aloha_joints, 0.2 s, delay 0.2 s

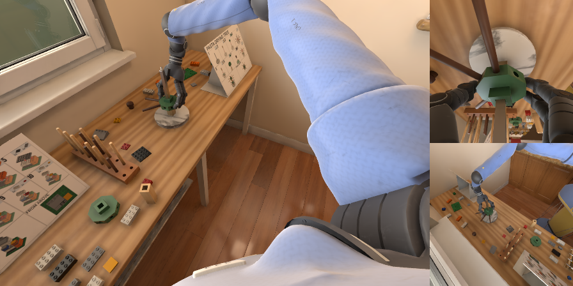R joints 103 21 -128 63 -57 52 -74, 927 -139 103, -26 39 -88, -83 -55 0, 87, tips 0 -56 176, 15 53 178, -15 54 178. Torso joints 585. Base. Camera 130 -36 687, 59 -26 -76, -40 -91 0
[1.792, 0.361, -2.232, 1.097, -0.992, 0.912, -1.300, 0.57, 0.000, -0.056, 0.176, 0.015, 0.053, 0.178, -0.015, 0.054, 0.178, 0.585, 0.000, 0.000, 0.000]

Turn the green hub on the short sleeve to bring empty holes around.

[1.797, 0.362, -2.236, 1.099, -0.994, 0.920, -1.306, 0.47, 0.000, -0.034, 0.174, 0.015, 0.035, 0.176, -0.015, 0.032, 0.176, 0.585, 0.000, 0.000, 0.000]
